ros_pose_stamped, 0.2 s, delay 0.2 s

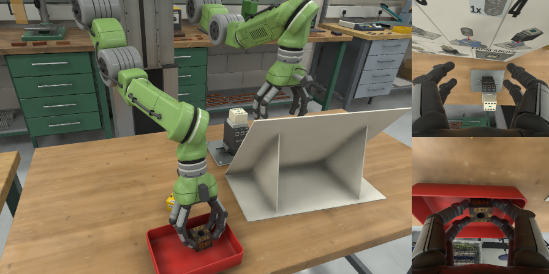R 642 -85 30, 29 0 -96, -2 100 0, 39, tips 19 -27 147, 18 29 147, -18 28 147, -18 -28 146. L 502 209 209, 0 1 -100, -13 -99 -1, 95, tips 19 55 146, 18 -55 147, -18 -55 147, -18 55 147. Base. Camera 1030 -282 536, -77 40 -50, 44 90 4
right_pose: {position: {x: 0.6417, y: -0.0852, z: 0.0303}, orientation: {x: -0.008, y: 0.989, z: 0.001, w: 0.147}}
right_gripper: {position: 0.0395}
right_thumb: {thumb_x: 0.0186, thumb_y: -0.0267, thumb_z: 0.1465}
right_index: {index_x: 0.0184, index_y: 0.0287, index_z: 0.1468}
right_middle: {middle_x: -0.0184, middle_y: 0.0279, middle_z: 0.1471}
right_ring: {ring_x: -0.0184, ring_y: -0.0275, ring_z: 0.1465}
left_pose: {position: {x: 0.5022, y: 0.2088, z: 0.2094}, orientation: {x: -0.998, y: 0.065, z: 0.002, w: 0.003}}
left_gripper: {position: 0.0946}
left_thumb: {thumb_x: 0.0185, thumb_y: 0.0554, thumb_z: 0.1464}
left_index: {index_x: 0.0184, index_y: -0.0552, index_z: 0.1467}
left_middle: {middle_x: -0.0184, middle_y: -0.0550, middle_z: 0.1468}
left_ring: {ring_x: -0.0184, ring_y: 0.0549, ring_z: 0.1468}
base: {forward: 0.0000, left: 0.0000, turn_left: 0.000}

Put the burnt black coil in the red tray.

right_pose: {position: {x: 0.6403, y: -0.0857, z: 0.0796}, orientation: {x: -0.008, y: 0.989, z: 0.001, w: 0.147}}
right_gripper: {position: 0.0581}
right_thumb: {thumb_x: 0.0186, thumb_y: -0.0368, thumb_z: 0.1465}
right_index: {index_x: 0.0184, index_y: 0.0372, index_z: 0.1468}
right_middle: {middle_x: -0.0184, middle_y: 0.0378, middle_z: 0.1471}
right_ring: {ring_x: -0.0184, ring_y: -0.0375, ring_z: 0.1465}
left_pose: {position: {x: 0.5022, y: 0.2087, z: 0.2094}, orientation: {x: -0.998, y: 0.065, z: 0.002, w: 0.003}}
left_gripper: {position: 0.0950}
left_thumb: {thumb_x: 0.0185, thumb_y: 0.0555, thumb_z: 0.1471}
left_index: {index_x: 0.0184, index_y: -0.0555, index_z: 0.1467}
left_middle: {middle_x: -0.0184, middle_y: -0.0554, middle_z: 0.1468}
left_ring: {ring_x: -0.0184, ring_y: 0.0553, ring_z: 0.1467}
base: {forward: 0.0002, left: 0.0000, turn_left: 0.000}
